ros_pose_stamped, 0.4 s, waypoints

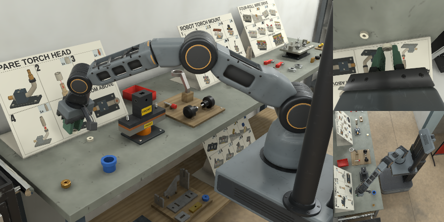R 604 382 78, 36 6 -93, -6 100 4, 21. Base. Camera -273 878 616, 61 -65 -45, -73 -69 1
pose: {position: {x: 0.6039, y: 0.3824, z: 0.0784}, orientation: {x: -0.028, y: 0.982, z: 0.024, w: 0.185}}
gripper: {position: 0.0208}
base: {forward: 0.0000, left: 0.0000, turn_left: 0.000}

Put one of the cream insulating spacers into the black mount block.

pose: {position: {x: 0.5779, y: 0.3420, z: 0.1412}, orientation: {x: 0.262, y: 0.955, z: -0.030, w: 0.135}}
gripper: {position: 0.0000}
base: {forward: 0.0001, left: 0.0000, turn_left: -0.001}
